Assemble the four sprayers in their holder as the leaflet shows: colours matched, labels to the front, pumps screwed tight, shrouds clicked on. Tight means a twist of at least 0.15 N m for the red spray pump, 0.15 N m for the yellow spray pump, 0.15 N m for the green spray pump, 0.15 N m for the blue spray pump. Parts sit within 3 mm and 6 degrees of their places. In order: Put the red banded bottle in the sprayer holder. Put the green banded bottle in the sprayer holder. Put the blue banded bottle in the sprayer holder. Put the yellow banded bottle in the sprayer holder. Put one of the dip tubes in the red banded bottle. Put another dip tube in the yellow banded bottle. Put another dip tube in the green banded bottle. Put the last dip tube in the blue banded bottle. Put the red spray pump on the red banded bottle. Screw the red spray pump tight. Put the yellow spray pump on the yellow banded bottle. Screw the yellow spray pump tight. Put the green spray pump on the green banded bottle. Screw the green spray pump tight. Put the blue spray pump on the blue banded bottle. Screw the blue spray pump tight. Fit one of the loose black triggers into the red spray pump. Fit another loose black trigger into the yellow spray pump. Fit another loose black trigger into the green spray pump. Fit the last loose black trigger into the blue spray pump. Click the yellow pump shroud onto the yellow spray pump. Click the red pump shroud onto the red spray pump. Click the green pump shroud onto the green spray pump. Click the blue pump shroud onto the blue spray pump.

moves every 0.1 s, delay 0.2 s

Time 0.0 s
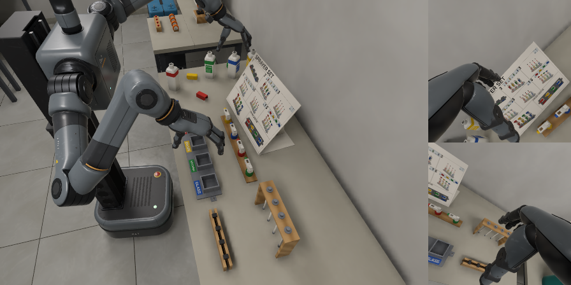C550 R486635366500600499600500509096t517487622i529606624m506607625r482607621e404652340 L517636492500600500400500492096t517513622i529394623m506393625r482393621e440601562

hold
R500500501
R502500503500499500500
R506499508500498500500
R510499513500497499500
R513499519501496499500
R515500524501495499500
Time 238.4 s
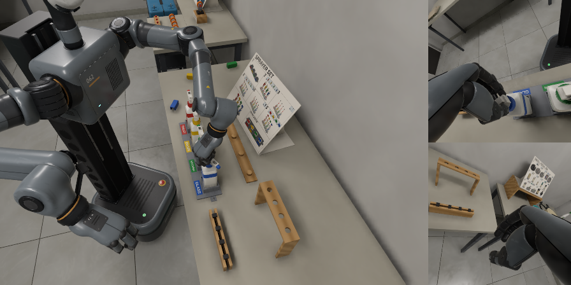C550 R440659310500600501594500466028t516524623i526569624m506569624r487540566e331610343 L492688393520597513580476555013t517469623i525439624m506440624r487458557e477624481

hold
L500500500
Lt502478492i499511496m500511495r500499500
Lt501492498i500504499m500504499
L500498500t500501500i500499500m500499500r500501500
L500493500t500501500i500499500r500501500
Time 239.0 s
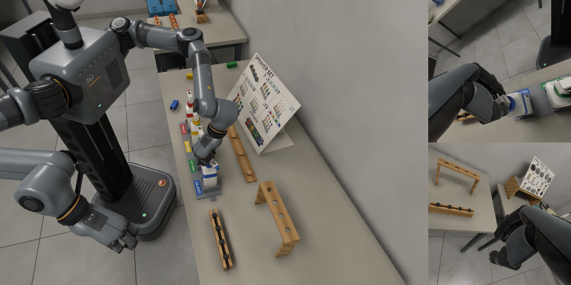C550 R440659310500600501594500466028t516524623i526569624m506569624r487540566e331610343 L492688393521597512583476550013t517469623i525438624m506440624r487458557e476625479

L500488500501498500500t500501500i500498500m500498500
L500485500501490500500t500502500i500498500m500498500e500487505
L501484500500480499500t500505500i501494500m500493500r500500502
L502490500500467499500t500509500i501491500m500489500r500501505
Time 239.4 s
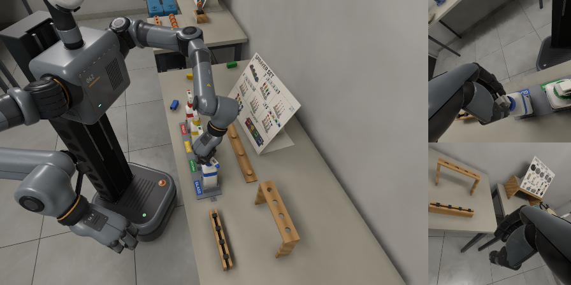C550 R440659310500600501594500466028t516524623i526569624m506569624r487540566e331610343 L492684393520597513581476553018t517472624i525436625m506438625r487459557e476624479

L502497500500455500500t500507500m500491500r500502506e504485521
L502500500500451500500r500501506
L502499499500450500500r500500505e498475516
L501500499500450500500
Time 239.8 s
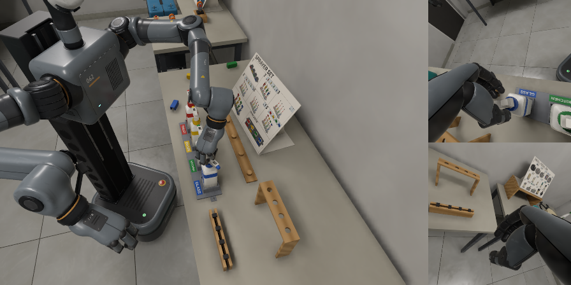C550 R440659310500600501594500466028t516524623i526569624m506569624r487540566e331610343 L493681393511597523541475588035t517479624i526428625m506428625r487460562e478617486

L501500500500450499500r500500502
L502500501500450499500r500500501e492474499
L502500501499449500500r500500501
L502500501499449500500e490481488
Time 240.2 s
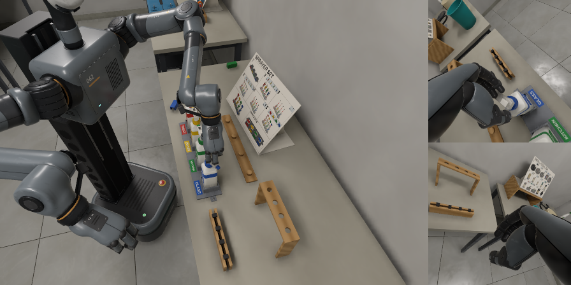C550 R440659310500600501594500466028t516524623i526569624m506569624r487540566e331610343 L493681393492597524468474591036t517480624i526427625m506427625r487460566e476606490

L502500501500450499500
L502499501501450499500
L501500501500450500500e490492478
L501500502500450500500
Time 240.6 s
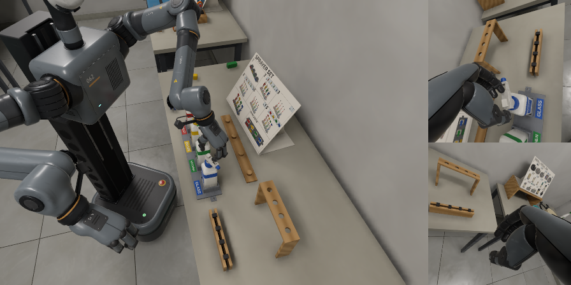C550 R440659310500600501594500466028t516524623i526569624m506569624r487540566e331611343 L493681393478597512413475543037t517480624i526427625m506427625r487460567e472597486

L500500502501450500500
L499500502501452500500e489502475
L499500501501458500500
L499500500501475500500
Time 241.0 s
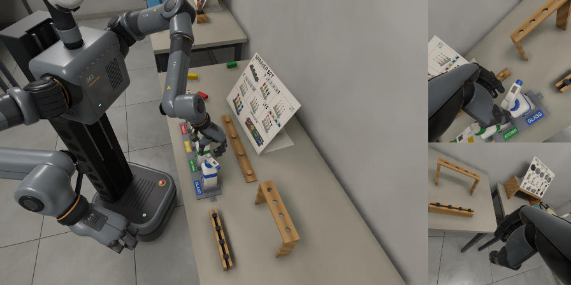C550 R440659310500600501594500466028t516524623i526569624m506569624r487540566e331610343 L494681393475597493408474471037t517480624i526427625m506427625r487460567e468596476

L499500500500492500500
L500500501500499500500
hold
L500501500500500500500t500496500i500503500m500503500
